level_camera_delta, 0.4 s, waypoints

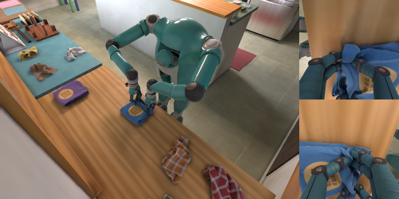R -100 952 842, 5 100 -4, 62 0 78, 0, tips 0 -6 142, 12 8 144, -12 8 144. L -9 964 768, -10 99 -3, -66 -9 -74, 2, tips 0 8 140, 12 -12 143, -12 -11 143. Base. Camera 1761, 0 74 67, 100 0 0

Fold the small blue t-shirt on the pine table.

R500500500500500500501t500520487i500483491m500482491 L498502497500500500498t500484493i500514495m500514495 B500500500
